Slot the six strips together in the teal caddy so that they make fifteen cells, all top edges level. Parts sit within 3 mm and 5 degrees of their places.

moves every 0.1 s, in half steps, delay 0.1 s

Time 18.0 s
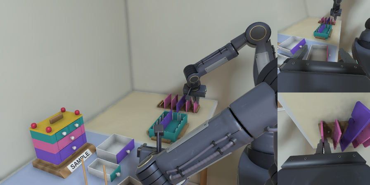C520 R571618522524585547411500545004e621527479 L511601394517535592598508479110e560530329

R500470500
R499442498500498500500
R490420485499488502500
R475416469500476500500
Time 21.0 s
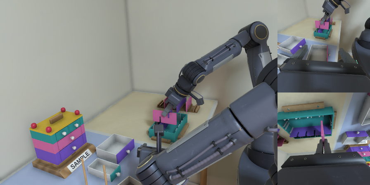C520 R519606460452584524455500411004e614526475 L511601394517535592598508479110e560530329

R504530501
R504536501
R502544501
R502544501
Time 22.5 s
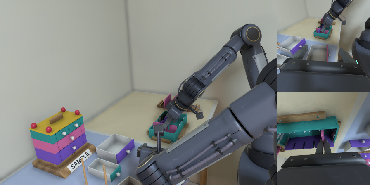C520 R519619460452584524455500411004e607528474 L511601394517535592598508479110e560530329

R502506501500500500500
hold
hold
R504482501
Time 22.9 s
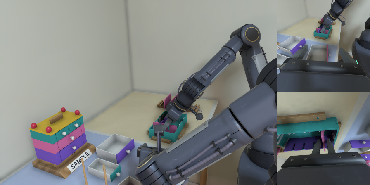C520 R519620460452585524455500411021e606528474 L511601394517535592598508479110e560530329

R504456501
R504438518500510500500
R508438550500526500500
R513456578499542502500
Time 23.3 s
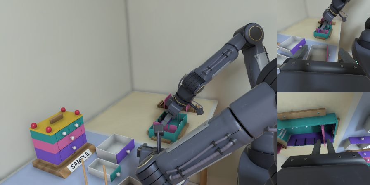C520 R519611462454585527450500413021e612526475 L511601394517535592598508479110e560530329

R517480593501550502500
R518494598502552501500
R518498598502554501500
R518500598502554501500
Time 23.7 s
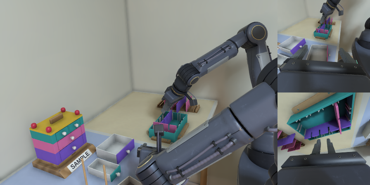C520 R523607484467584543420500440021e612527475 L511601394517535592598508479110e560530329

R520500596502552501500
R520500598502554501500
R519498594502554501500
R519500594502552501500
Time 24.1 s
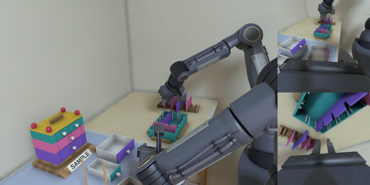C520 R526607502484584552405500470021e607528477 L511601394517535592598508479110e560530329

R520500596502554501500
R521500592502552501500
R521498592502554501500e459528522
R520500590502552501500
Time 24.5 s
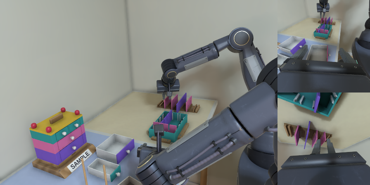C520 R530607522505583555400500508021e599533480 L511601394517535592598508479110e560530329

R520502588502550501500
R517508575502542499500
R511518551502530499500
R507520527502518501500
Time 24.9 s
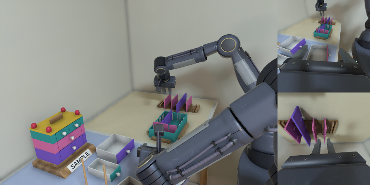C520 R533609539523583551409500541021e590540484 L511601394517535592598508479110e561530329

R505510512
hold
R501498498
hold
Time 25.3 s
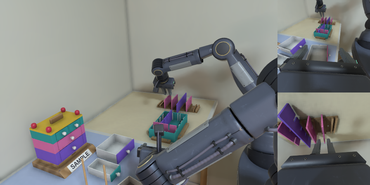C520 R534611541526582550411500546021e589541485 L512601394517535592598508479110e561530329

hold
hold
R500514500
R500528500
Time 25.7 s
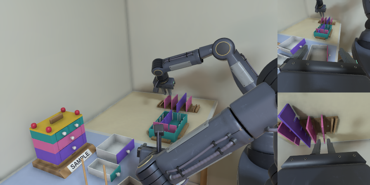C520 R534612541526582551411500546021e589541485 L512601394517535592598508479110e561530329

R500536500
R502530501500498500479
R502518501
hold
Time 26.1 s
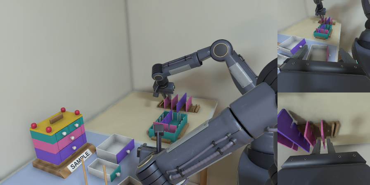C520 R533618541525582551411500545021e588542486 L511601394517535592598508479110e561530329

hold
hold
hold
R502494499
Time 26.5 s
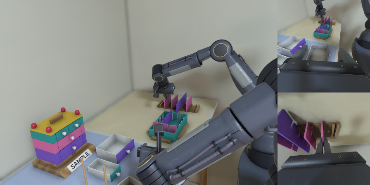C520 R533618541525582551411500545004e588542486 L511601394517535592598508479110e561530329

R502470499
R501442496
R498420483500490500500
R495416464500476500500
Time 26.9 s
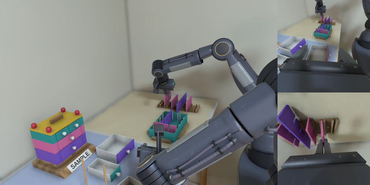C520 R533608540524582551409500543004e590539484 L511601394517535592598508479110e561530329

R493440440500462500500
R491470425500452500500
R488490418500446500500
R489498416500446500500
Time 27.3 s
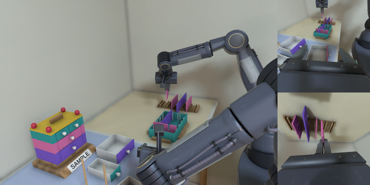C520 R531600523503582557400500506004e602531479 L511601394517535592598508479110e560530329

R488500414500446500500
R488500414498446499500
R488500412498444499500
R490502411498444499500
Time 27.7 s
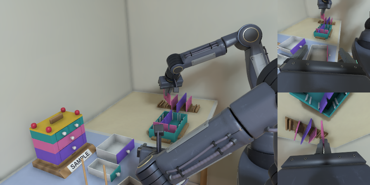C520 R528600505481582554406500467004e612527476 L511601394517535592598508479110e560530329

R490502411500446500500
R489500410500446500500
R489500408500444500500
R491500409498444499500
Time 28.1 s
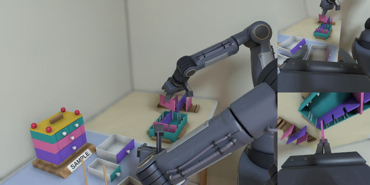C520 R525601486462582542426501433004e619525475 L511601394517535592598508479110e560530329

R492500411498446499500
R491502415498450499500
R493508432499462502500
R496512453499472502500
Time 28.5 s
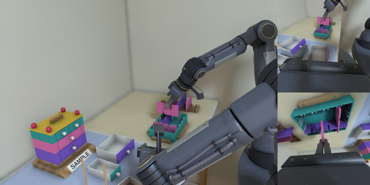C520 R523601472451582529449500414004e623525474 L511601394517535592598508479110e560530329

R500510477
hold
hold
R502500501500500500500
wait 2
R502510501
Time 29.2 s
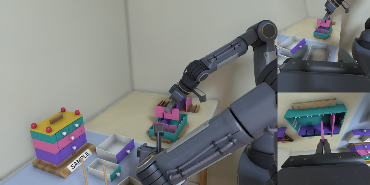C520 R523603469449582526455500411004e622525474 L511601394517535592598508479110e560530329

R502520499
R502528499
R502530499
R502534501
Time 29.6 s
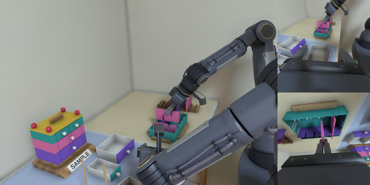C520 R523607468449582526455500411004e620525474 L511601394517535592598508479110e560530329

R502542501e477506508
R502544501
R502542501
R502534501
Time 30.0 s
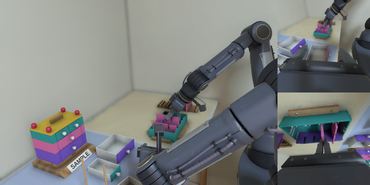C520 R523616468449582526454500411004e616526475 L511601394517535592598508479110e560530329

R502526501
R502516499
hold
hold
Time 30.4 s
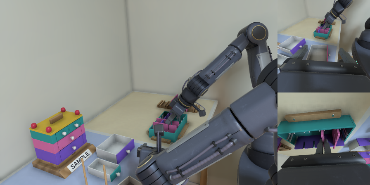C520 R523619469449582526455500411004e614527475 L511601394517535592598508479110e560530329

hold
hold
R502506499498500499517
hold
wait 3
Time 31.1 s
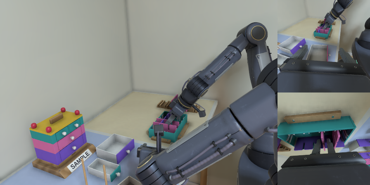C520 R523620468450582525455500411021e614527475 L511601394517535592598508479110e560530329

hold
R502484501
R502460501
R506442502499492496500
R516442500497478489500
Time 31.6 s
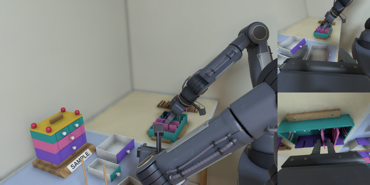C520 R524613468450583524456500410021e618526476 L511601394517535592598508479110e560530329

R526456503494464484500
R532478504494456484500
R534496511496454482500
R538500520498452483500
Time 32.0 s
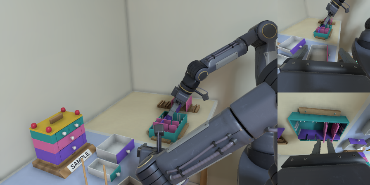C520 R530607470456589507483500401021e627526477 L511601394517535592598508479110e560530329

R538500529500452485500
R540500537499450487500
R542500546501450490500
R543500555502448492500
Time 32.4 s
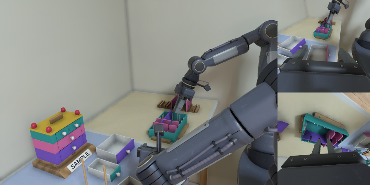C520 R538607477464593493518499402021e632526477 L511601394517535592598508479110e560530329

R544500561503448495500
R543500571503448497500
R545500580502448499500
R544500586499450502500
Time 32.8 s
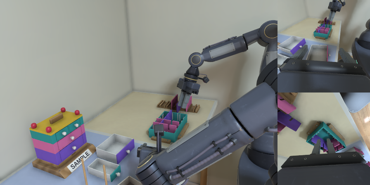C520 R545607489470594483548500412021e633526478 L511601394517535592598508479110e560530329

R545498595497450503500
R546498599497450505500
R545500603494452507500
R540504599492456506500
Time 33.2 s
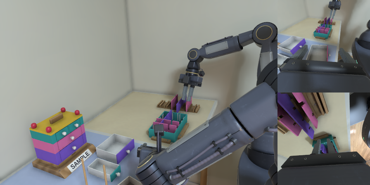C520 R555607510476593471576500435021e629529485 L511601394517535592598508479110e560530329

R533510585492464506500
R525518556495476505500
R515518529498486501500
hold
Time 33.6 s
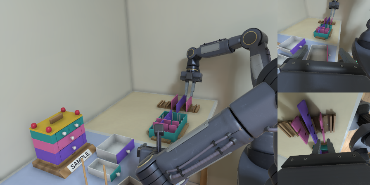C520 R561610525480590461589500453021e624535494 L512601394517536592598508479110e560530329

hold
hold
hold
hold
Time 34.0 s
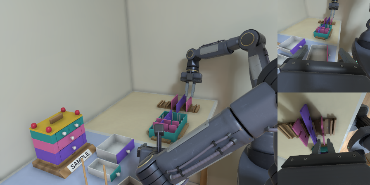C520 R561611526481590461589499455021e624535494 L512601394517536592598508479110e560530329

R500514500
R502530501
R502536501
R502530499502500501479
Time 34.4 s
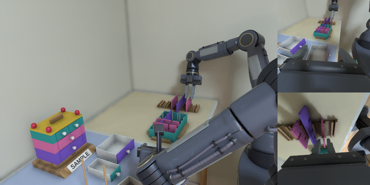C520 R561616526481590461589499455021e623536496 L512601394517536592598508479110e560530329

R502518499
hold
hold
hold
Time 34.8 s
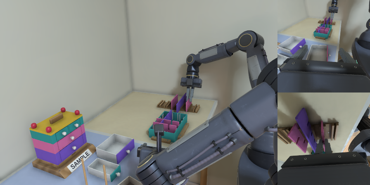C520 R561618526481590462589500455004e623536496 L512601394517536592598508479110e560530329

hold
R501494498
R501472498
R499448498
R492426490500506500500
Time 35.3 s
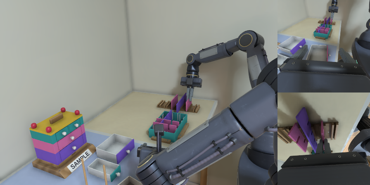C520 R561613526481590462589500455004e624535495 L512601394517536592598508479110e560530329

R480418480502516499500
R458432462505530497500
R444458446505542495500
R438480438505548495500
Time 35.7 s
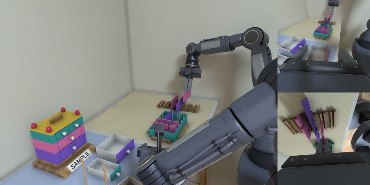C520 R553600519476592469578500438004e626531488 L512601394517536592598508479110e560530329

R440492439505550497500
R445498440503550497500
R451498442502550499500
R455498443502550499500
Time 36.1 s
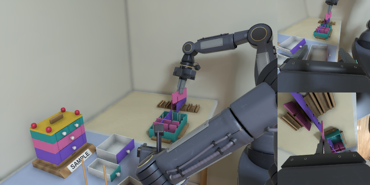C520 R541599506469593482551500414004e627528483 L511601394517536592598508479110e560530329

R459498444501552498500
R465500445498552499500
R469500446499552502500
R474500448499550504500
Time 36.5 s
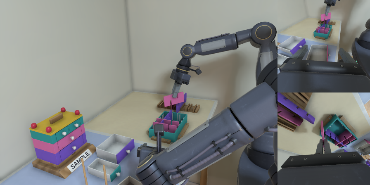C520 R533599495465594494517500401004e627527480 L511601394517536592598508479110e560530329

R476502448499550504500
R482502450498550506500
R488504451500550506500
R493504455502548509500
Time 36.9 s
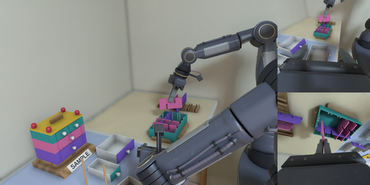C520 R528600484462592507481500402004e627526477 L511601394517535592598508479110e560530329

R497506458502546509500
R500510469500536506500
R501514480499524504500
R502510492499512502500
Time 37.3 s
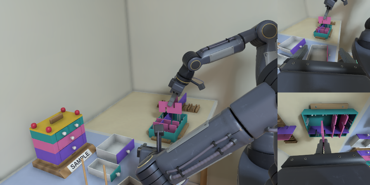C520 R528602477461590518457500410004e625525475 L511601394517535592598508479110e560530329

hold
hold
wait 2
R502510501
R502522501500502500500
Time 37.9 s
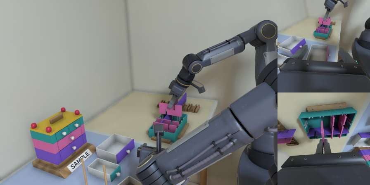C520 R528603477461590519455500411004e624525475 L511601394517535592598508479110e560530329

R502530501
R502530501
R502534499
R502538499
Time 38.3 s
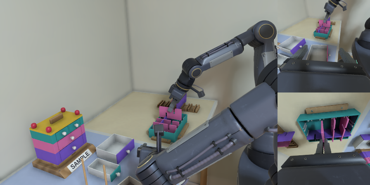C520 R528610477461590520454500411004e622526476 L511601394517535592598508479110e560530329

R502542501
R502542501
R502536501
R502528501
